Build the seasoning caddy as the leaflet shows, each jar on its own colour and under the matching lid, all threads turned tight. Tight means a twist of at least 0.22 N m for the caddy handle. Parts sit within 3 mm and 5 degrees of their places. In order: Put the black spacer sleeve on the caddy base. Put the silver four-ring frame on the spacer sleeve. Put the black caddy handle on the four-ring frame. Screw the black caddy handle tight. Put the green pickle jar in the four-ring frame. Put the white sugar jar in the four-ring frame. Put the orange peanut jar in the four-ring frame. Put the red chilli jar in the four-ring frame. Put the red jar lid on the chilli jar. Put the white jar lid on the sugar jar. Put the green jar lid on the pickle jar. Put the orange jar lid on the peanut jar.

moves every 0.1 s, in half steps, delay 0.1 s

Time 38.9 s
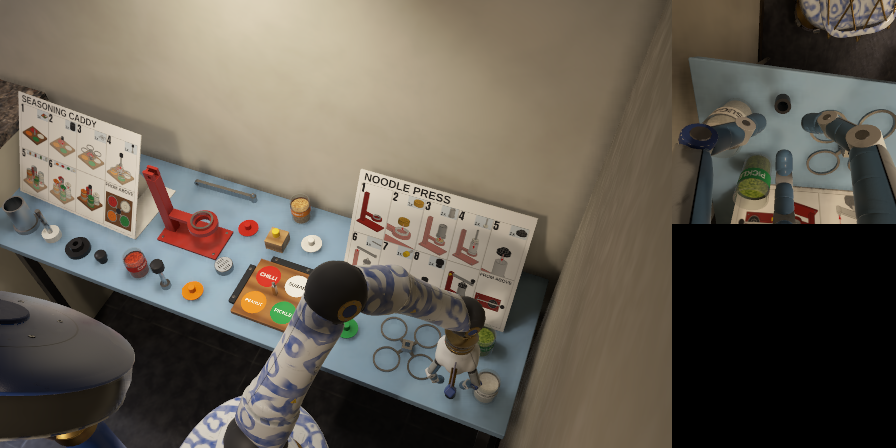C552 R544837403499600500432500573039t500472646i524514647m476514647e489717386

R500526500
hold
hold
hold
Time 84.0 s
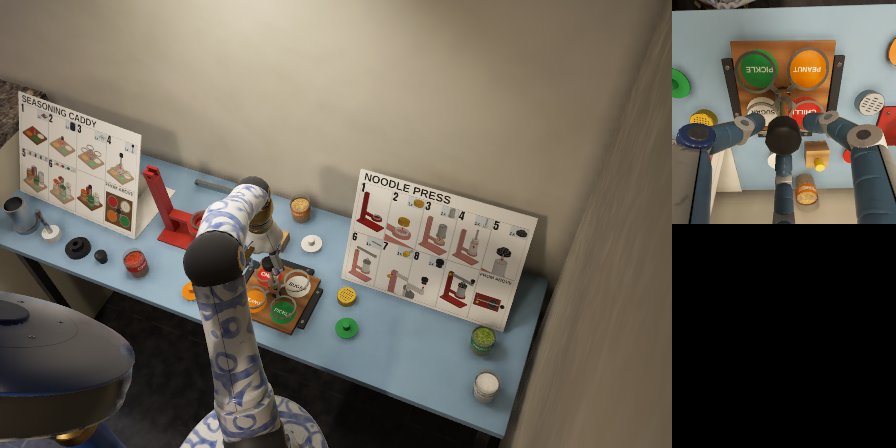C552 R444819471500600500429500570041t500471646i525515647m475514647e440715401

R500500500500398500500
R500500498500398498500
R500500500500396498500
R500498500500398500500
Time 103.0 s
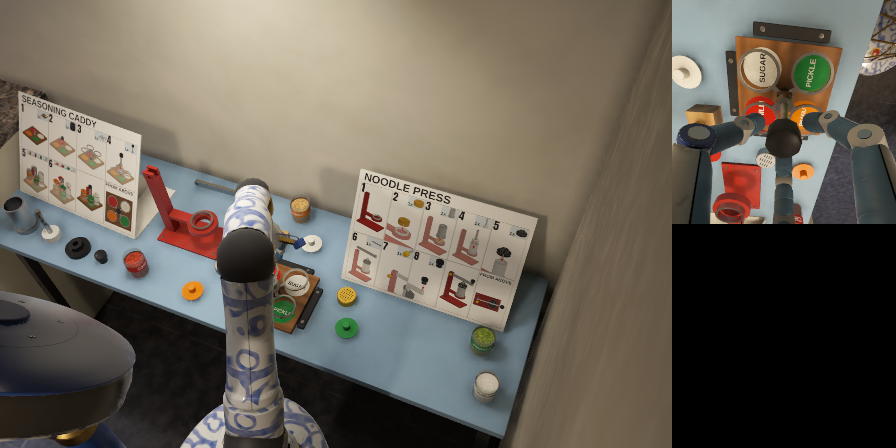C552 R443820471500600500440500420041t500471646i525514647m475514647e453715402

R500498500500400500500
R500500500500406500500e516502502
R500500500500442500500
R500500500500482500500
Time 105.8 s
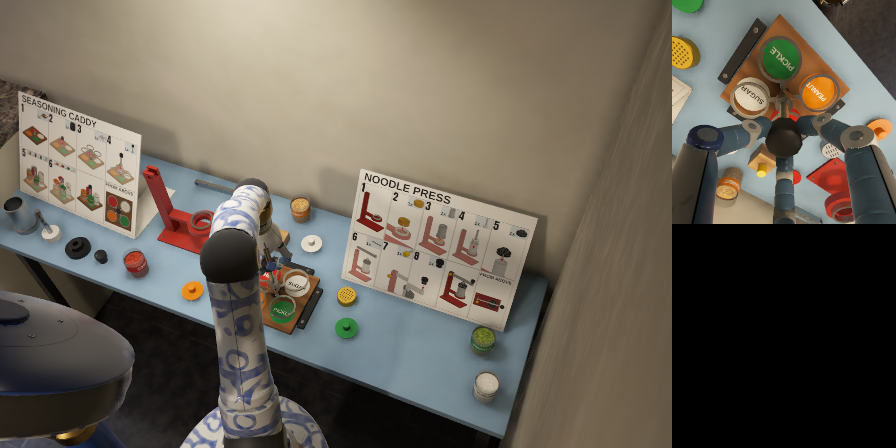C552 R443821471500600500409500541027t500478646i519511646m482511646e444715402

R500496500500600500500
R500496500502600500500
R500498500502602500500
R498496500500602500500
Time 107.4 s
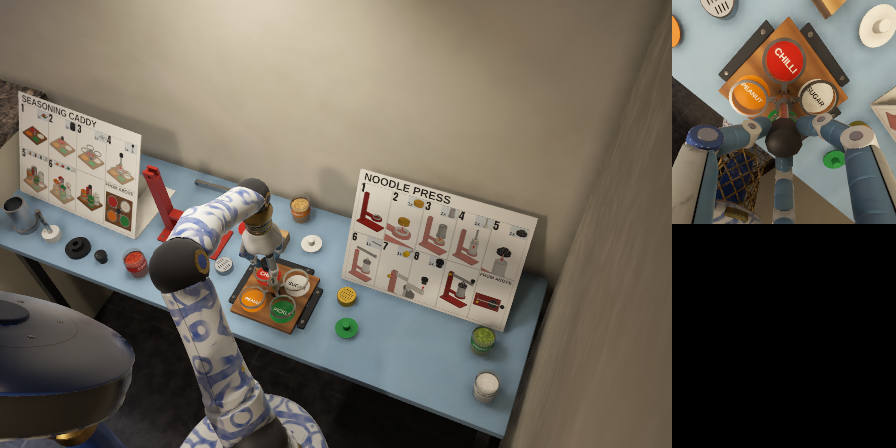C552 R443820471500600500598500479027t500478646i519511646m482511646e422720402

R500496500500552500500
R500496500500552500500
R502496500500550500500
R500498498500550500500e478510499
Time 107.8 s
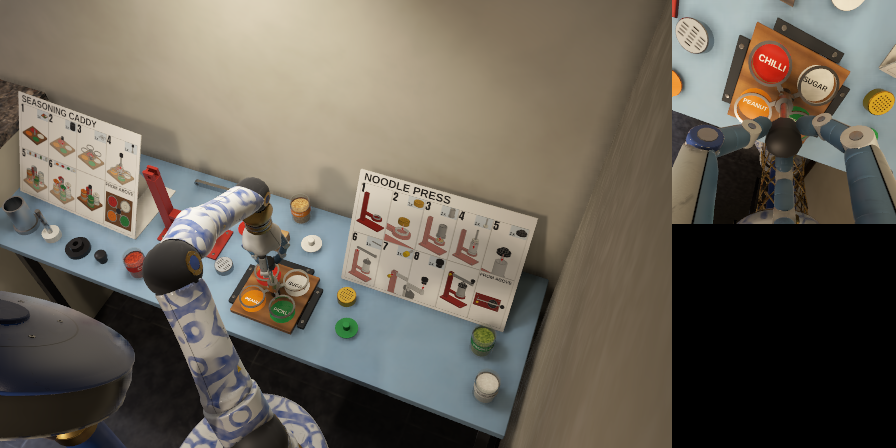C552 R443820471500600500582500442027t500478646i519511646m482511646e419722402

R500498498500552498500
R500496500500552498500
R500496500502552500500
R500496500502550500500
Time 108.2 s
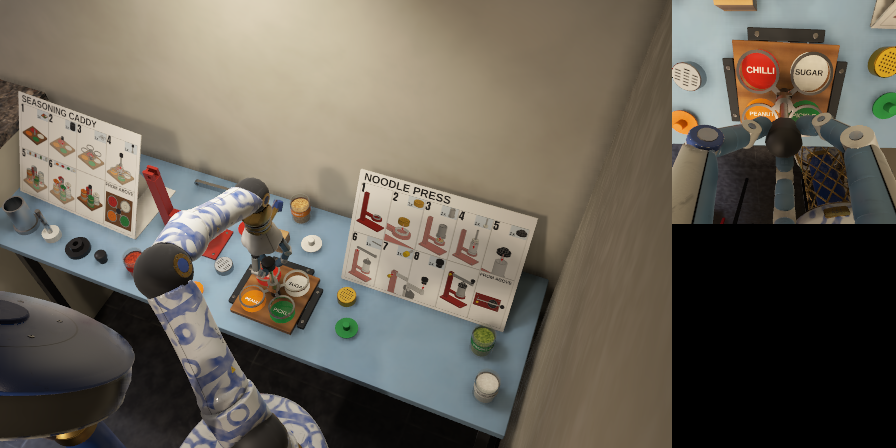C552 R443820471500600500552500415027t500478646i519510646m483511646e415724402

R500496500500550500500
R500496500500552500500i474489485m521483485
R500496500500552500500
R502498500500550500500
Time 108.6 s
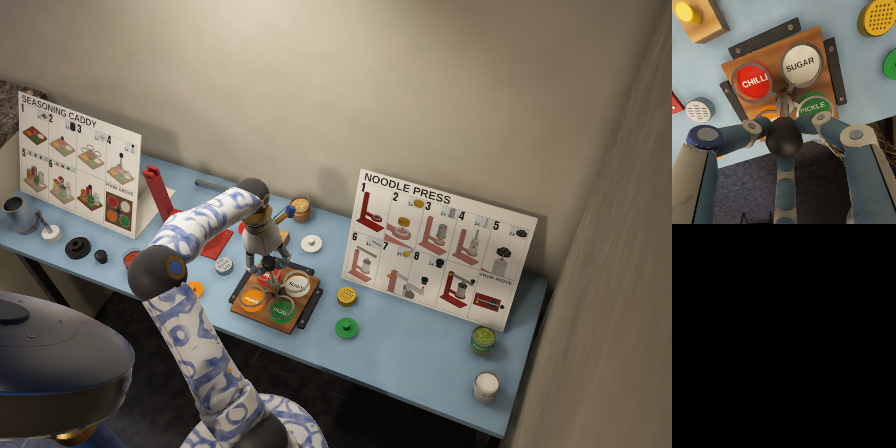C552 R443820471500600500516500401027t500478646i521509646m484512646e412726402

R502498500500538500500
R500500500500498500500t500519491i472491485m519481487
hold
Ri471492485m518480487
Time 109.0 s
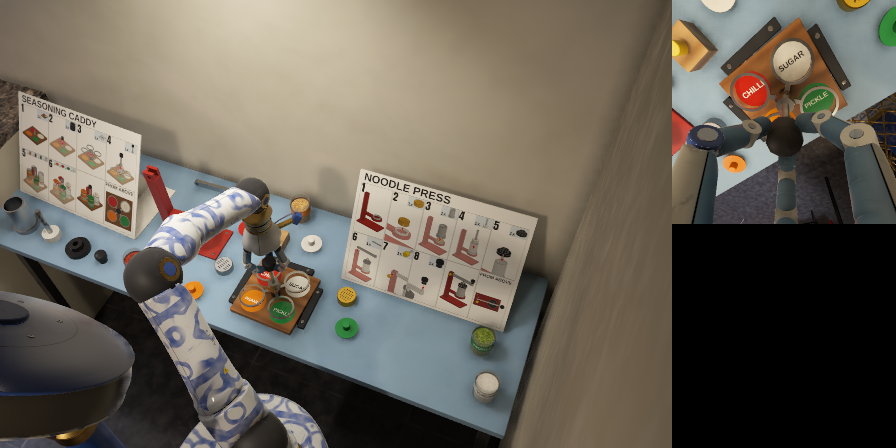C552 R443820471500600500502500400027t500478646i521509646m484512646e411727402

hold
hold
R500498500500508500500
R500498500500514500500
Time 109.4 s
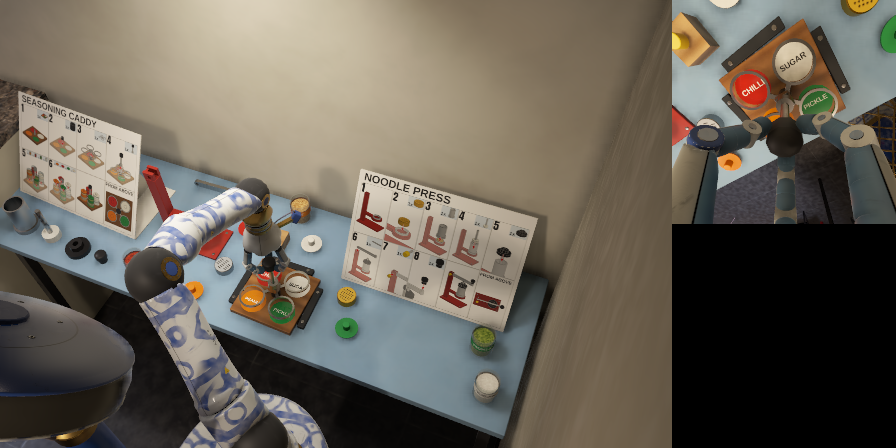C552 R443820471500600500500500400027t500479646i521510646m484512646e411727402

Rt501518491m518479486
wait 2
Rt500509496i485495494m510490494
Rt500501500i499500500m501500500
Rt500499500i501500500m499500500
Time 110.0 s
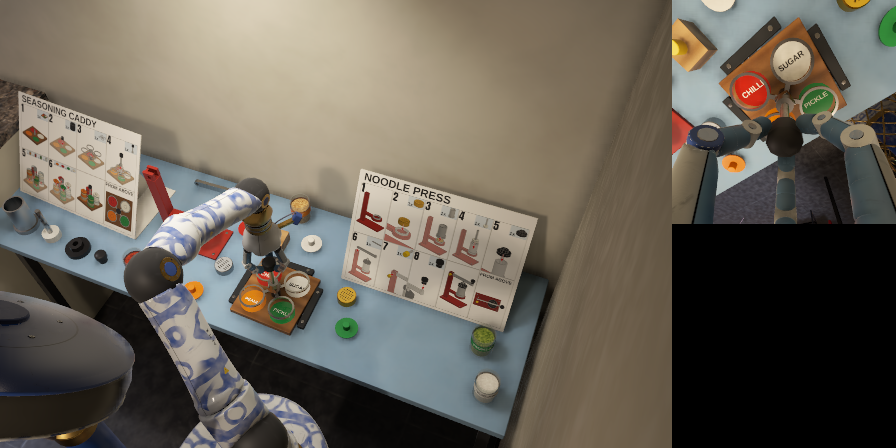C552 R443820471500600500497500400028t500478646i521510646m484513646e411727402

Rt500498500i501501500m499500500
Rt500497499i501501499m499499499
Rt500497500i502501499m498499499
Rt500497500i503502499m497500499
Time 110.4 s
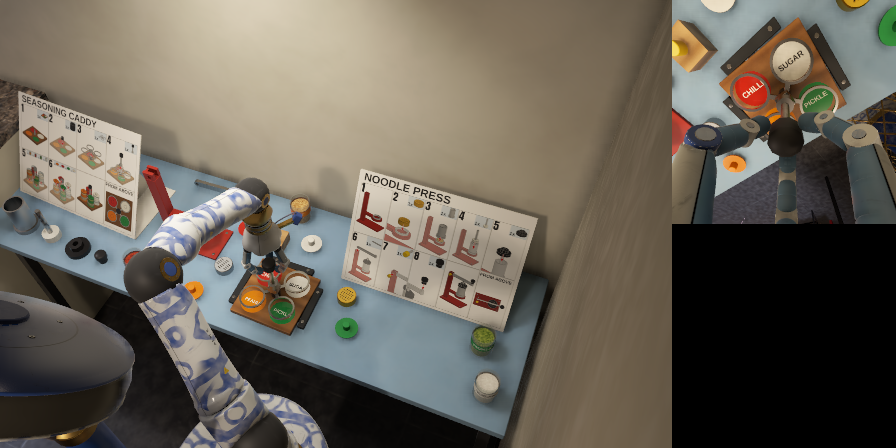C552 R443820471500600500497500400033t500476645i523511646m481515647e411727402

Ri502501500
R500496500t500498500i502501500m496501500
R502476499t500492501i506504501m491504501
R509456498t500486501i510508501m486506501
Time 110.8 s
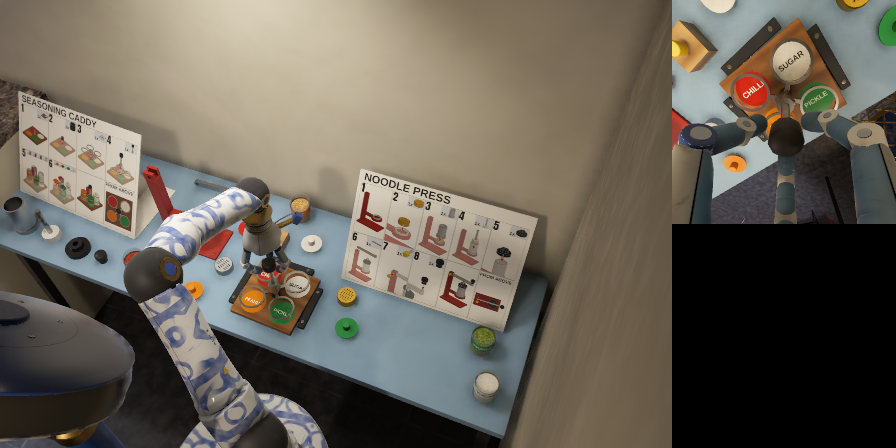C552 R443819471500600500497500400039t500473646i525512646m478515646e411726402

R536454488t500487501i510508501
R567464477m492503500
R589486472
R596504469
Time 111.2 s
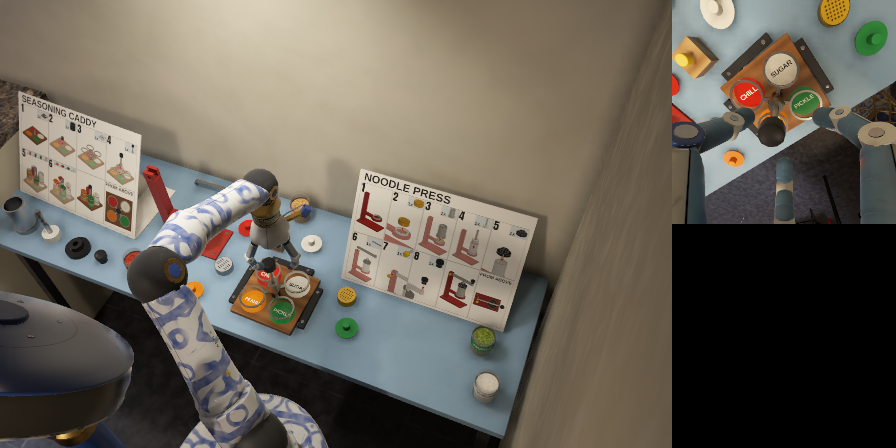C552 R454811467500600500497500400065t500459647i535520647m465521647e417721400

R598510468t500499500m499500500
R600510466
R600512466
R598512468
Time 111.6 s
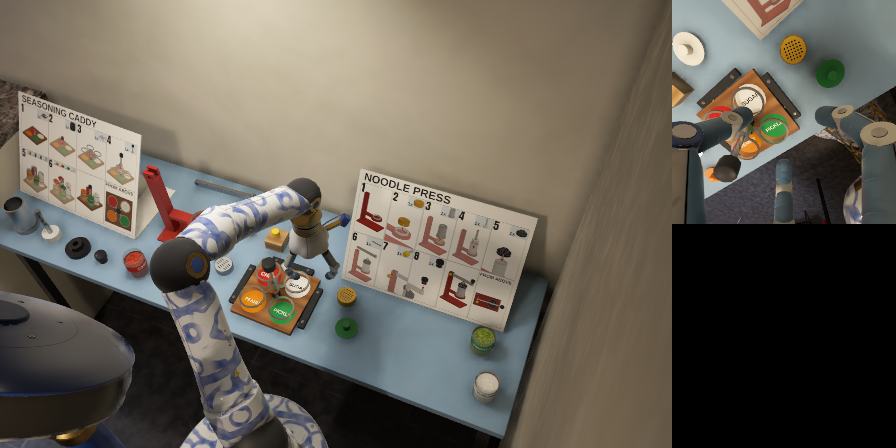C552 R476813460499600500497500400067t500458647i536521647m464521647e428720403

R598512468e542508522
R598512468
R598512468
R598510468
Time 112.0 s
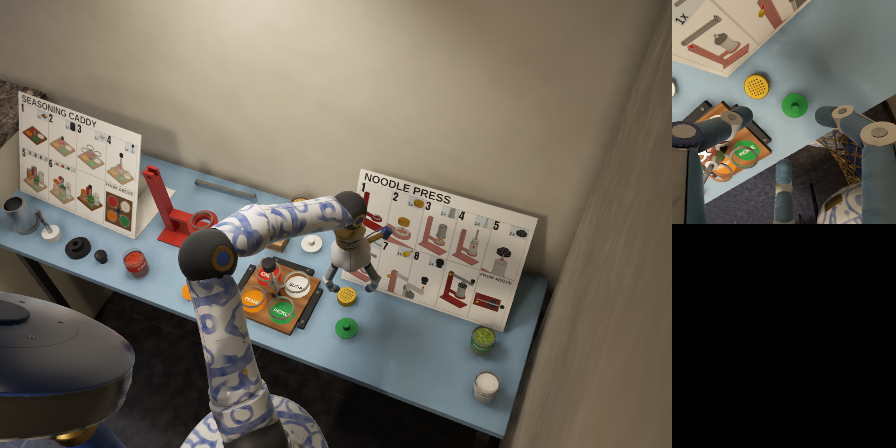C552 R497816453499600500497500400067t500458647i536521647m464521647e439722409

R598510466
R598512466
R598512468
R598512468500502498500
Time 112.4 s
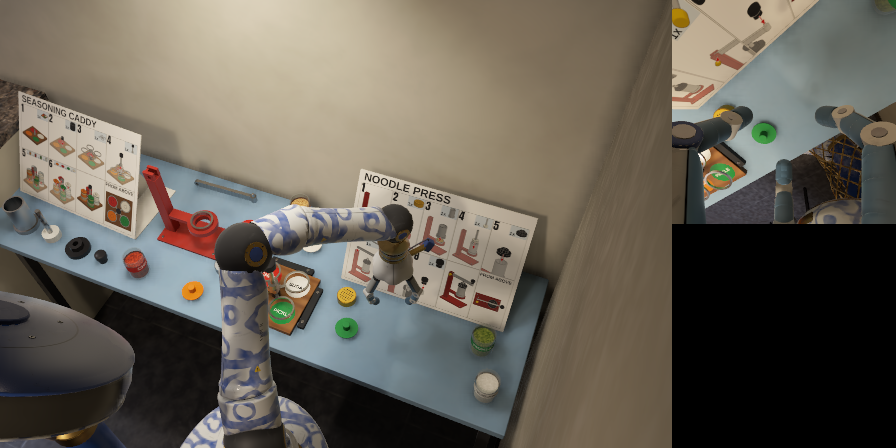C552 R520818445499600500497500400067t500458647i536521647m464521647e454725413

R598512466
R598512466
R598512468
R598512468
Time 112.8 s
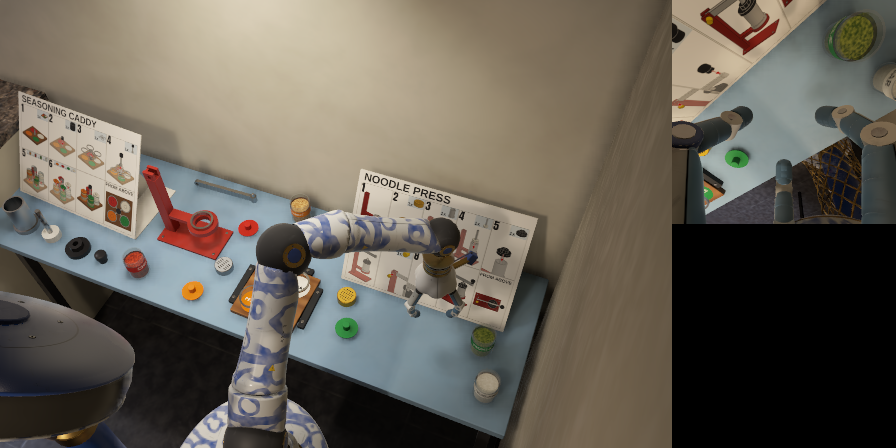C552 R542821438499600500496500400067t500458647i536521647m464521647e471732415

R596512467
R592514468
R567524477
R540530487
